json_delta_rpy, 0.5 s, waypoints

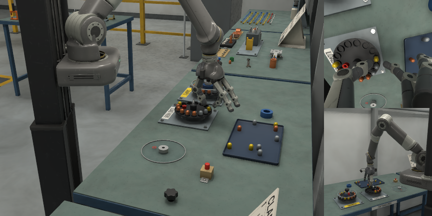R 534 48 87, 4 -3 -100, 80 -60 5, 28, tips 0 -27 175, 30 109 169, 0 24 177, -30 111 168. Base. Camera 316 -1314 666, 1 91 -41, 100 -2 0

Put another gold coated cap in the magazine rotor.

{"arm": {"position": {"x": 36.3, "y": -75.5, "z": 15.2}, "rotation": {"roll": 0.1, "pitch": -0.1, "yaw": -18.8}, "grip": 0.21, "thumb": {"thumb_x": 0.0, "thumb_y": -1.8, "thumb_z": 0.0}, "index": {"index_x": 0.0, "index_y": 16.2, "index_z": -12.3}, "middle": {"middle_x": 0.0, "middle_y": 1.4, "middle_z": 0.0}, "ring": {"ring_x": 0.0, "ring_y": 14.9, "ring_z": -11.5}}}
